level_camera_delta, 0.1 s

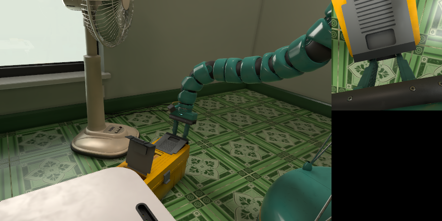R 86 504 907, -12 98 -18, -83 0 56, 40. Camera 663, 2 39 92, 100 -5 0

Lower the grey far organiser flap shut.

R500519500496500503496
